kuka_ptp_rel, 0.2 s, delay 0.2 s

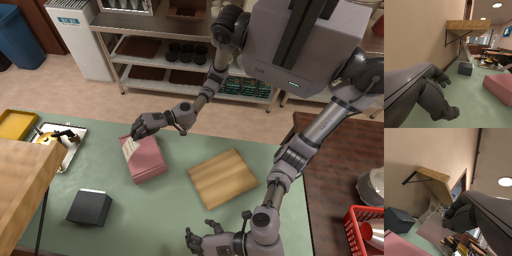R joints -20 10 113 -80 -34 88, 454 -364 183, 70 -42 -58, 49 -30 82, 0, tips 15 44 124, 21 54 125, 5 55 126, -11 49 120, -29 50 109. L joints 27 -9 87 46 -80 -9, 584 13 140, -18 -67 -72, -87 45 -20, 56, tips 15 -11 125, 24 -82 126, 5 -82 125, -14 -82 122, -36 -83 109. Torso joints 519. Base. Camera 683 54 885, -46 -31 -83, -56 83 0

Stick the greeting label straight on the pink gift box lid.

R: PTP_REL {A1 -1.45, A2 0.32, A3 -1.84, A4 -4.52, A5 -0.58, A6 5.72}
L: GRIP(56.5)
